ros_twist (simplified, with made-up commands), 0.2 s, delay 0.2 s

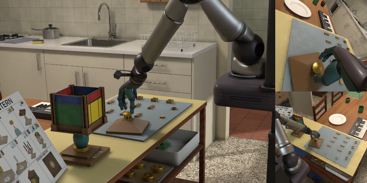R 514 120 957, 0 0 -100, 85 -52 0, 50, tips 15 14 124, 23 79 125, 6 79 125, -10 40 66, -21 39 59. Base. Camera -282 1546 1460, 45 -86 -26, -89 -46 -3

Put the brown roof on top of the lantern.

twist: {linear: {x: -0.001, y: -0.007, z: -0.071}, angular: {x: -0.03, y: -0.03, z: -0.05}}
gripper: {position: 0.050}
thumb: {thumb_x: 0.000, thumb_y: 0.000, thumb_z: 0.000}
index: {index_x: 0.000, index_y: 0.000, index_z: 0.000}
middle: {middle_x: 0.000, middle_y: 0.000, middle_z: 0.000}
ring: {ring_x: 0.000, ring_y: 0.000, ring_z: 0.000}
little: {little_x: 0.000, little_y: 0.000, little_z: 0.000}
cmd_vel: {linear: {x: 0.000, y: 0.000}, angular: {z: 0.00}}
